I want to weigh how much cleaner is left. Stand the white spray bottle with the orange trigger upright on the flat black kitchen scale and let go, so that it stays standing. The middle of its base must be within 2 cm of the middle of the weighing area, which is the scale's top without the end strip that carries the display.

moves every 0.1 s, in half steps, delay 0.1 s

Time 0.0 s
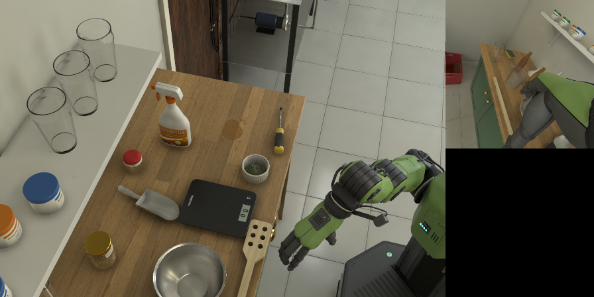C553 R543775381500600500412500452096t515488623i521606624m504606625r487607622e595780433

hold
R500498500
R500490500e500492500
R500480500e500482500
R500470500e500472500
R500464500e500462500
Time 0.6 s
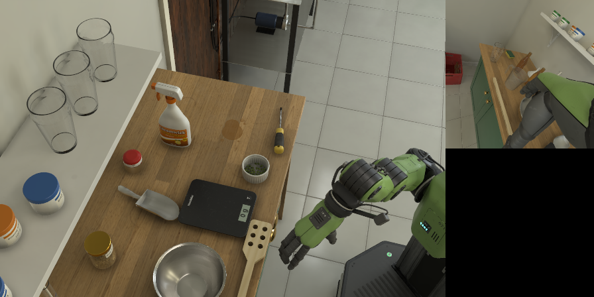C553 R543773382500600500412500452096t515488623i521606624m504606625r487607622e595777433

R500454500e504452503
R500446500e508444503
R500440498e511438506
R500442498e507444505
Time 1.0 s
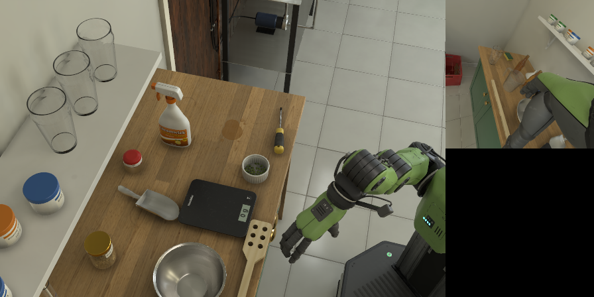C553 R543763382499600500412499452096t515488623i521606624m504606625r487607622e596766434

R498450498e502450500
R498450498e500452500
R498452498e500452500
R500450500e500452500
